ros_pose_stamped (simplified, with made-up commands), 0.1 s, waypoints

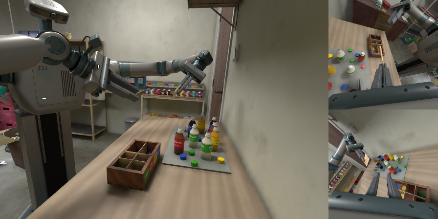R 569 67 1094, 22 85 -49, 53 -52 -67, 26. L 556 381 1078, -21 -70 -68, -80 -27 53, 3. Base. Camera 978 -325 1180, -56 79 -24, 81 59 4
right_pose: {position: {x: 0.5686, y: 0.0674, z: 1.0939}, orientation: {x: -0.841, y: -0.191, z: -0.233, w: 0.450}}
right_gripper: {position: 0.0259}
left_pose: {position: {x: 0.5559, y: 0.3812, z: 1.0777}, orientation: {x: 0.792, y: -0.461, z: 0.094, w: 0.389}}
left_gripper: {position: 0.0029}
base: {forward: 0.0000, left: 0.0000, turn_left: 0.000}

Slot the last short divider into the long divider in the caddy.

right_pose: {position: {x: 0.5607, y: 0.0599, z: 1.1440}, orientation: {x: -0.760, y: -0.180, z: -0.289, w: 0.554}}
left_pose: {position: {x: 0.5544, y: 0.3079, z: 1.1018}, orientation: {x: 0.736, y: -0.412, z: 0.124, w: 0.522}}
left_gripper: {position: 0.0000}
base: {forward: -0.0007, left: -0.0001, turn_left: 0.000}
